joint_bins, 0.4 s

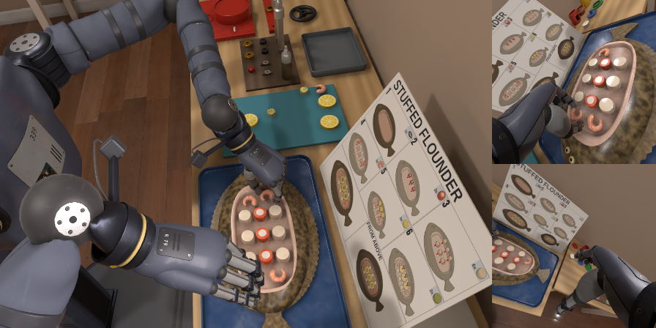R joints 106 65 -69 123 -97 96 -125, 458 -259 310, 0 0 -100, 100 0 0, 96, tips 15 -12 123, 21 106 124, 4 106 125, -13 107 122, -28 104 102. L joints 92 34 -107 110 55 -50 56, 523 40 47, 0 1 -100, -82 57 0, 16, tips 15 -25 124, 15 -67 125, 7 -45 63, -10 -42 56, -22 -41 51. Torso joints 637. Base. Camera 565 -485 824, -9 62 -78, 99 0 -11

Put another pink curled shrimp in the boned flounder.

126 129 127 130 126 126 129 255 128 128 128 128 128 128 128 128 128 128 128 128 128 128 128 122 127 127 125 121 131 129 3 128 128 128 128 128 128 128 128 128 128 127 127 128 128 128 132 128 128 128
